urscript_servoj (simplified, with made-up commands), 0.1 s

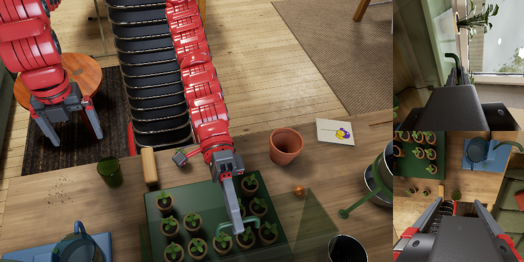R joints 39 37 -21 4 16 -40 9, 681 -206 379, 0 0 -100, 0 -100 0, 80. L joints -37 23 18 7 0 -7 101, 940 78 359, 98 -1 -20, 20 0 98, 10. Torso joints 812. Camera 1110 -39 904, -59 13 -80, 22 98 0
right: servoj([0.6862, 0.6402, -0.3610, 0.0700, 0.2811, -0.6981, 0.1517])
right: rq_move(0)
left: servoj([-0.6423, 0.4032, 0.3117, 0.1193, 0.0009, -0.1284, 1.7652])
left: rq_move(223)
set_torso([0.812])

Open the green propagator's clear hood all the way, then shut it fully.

right: servoj([0.6812, 0.6413, -0.3592, 0.0674, 0.2812, -0.6965, 0.1507])
left: servoj([-0.4823, 0.4655, 0.2027, 0.0334, -0.3497, -0.0577, 1.9857])
left: rq_move(255)
